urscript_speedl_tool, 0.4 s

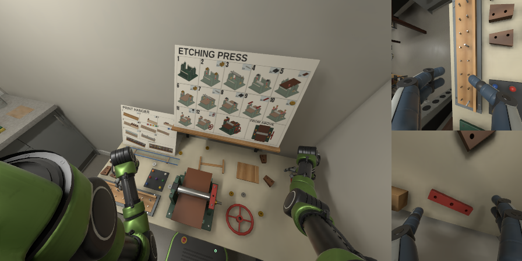R 594 860 323, 6 100 5, -23 -4 97, 126, tips 0 -73 145, 12 72 147, -12 72 146. L -370 758 276, -39 84 -38, 33 51 79, 43, tips 0 31 145, 12 -30 146, -12 -30 146. Base. Camera 1775, 0 77 64, 100 0 0

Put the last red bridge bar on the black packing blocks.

speedl(in_tool([-0.002, -0.014, -0.006, -0.04, 0.13, -1.33]), a=5) # right
rq_move(0) # right
set_thumb([0.000, 0.000, 0.000]) # right
set_index([0.000, 0.000, 0.000]) # right
set_middle([0.000, 0.000, 0.000]) # right
speedl(in_tool([0.000, 0.000, 0.000, 0.00, 0.00, 0.00]), a=5) # left
rq_move(167) # left
set_thumb([0.000, 0.000, 0.000]) # left
set_index([0.000, 0.000, 0.000]) # left
set_middle([0.000, 0.000, 0.000]) # left
set_base([0.000, 0.000, 0.000])
